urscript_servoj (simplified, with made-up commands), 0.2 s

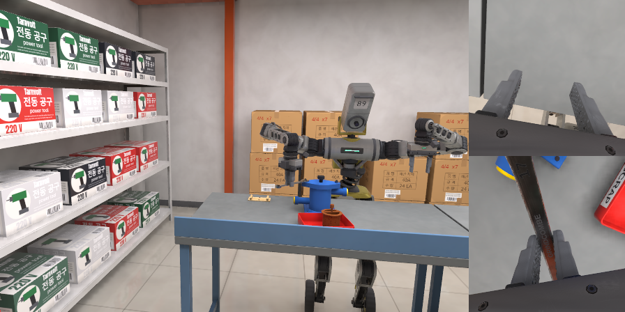R joints 125 52 -123 90 -69 86 72, 476 -313 993, 1 1 -100, 66 75 1, 17. L joints 112 63 -83 114 111 -110 -121, 359 272 1066, 0 0 -100, 7 -100 0, 60. Torso joints 355. Base. Camera 2009 -241 1384, -96 -21 -17, -22 98 1
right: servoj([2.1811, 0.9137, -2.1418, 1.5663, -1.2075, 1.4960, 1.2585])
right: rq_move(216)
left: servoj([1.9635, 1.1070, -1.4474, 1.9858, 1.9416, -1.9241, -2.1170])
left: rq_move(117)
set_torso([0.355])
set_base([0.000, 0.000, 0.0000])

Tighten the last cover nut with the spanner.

right: servoj([2.2268, 0.9861, -2.1699, 1.6291, -1.2340, 1.5266, 1.4340])
right: rq_move(254)
left: servoj([1.9667, 1.1068, -1.4455, 1.9921, 1.9450, -1.9255, -2.1097])
set_base([0.000, 0.000, -0.0002])
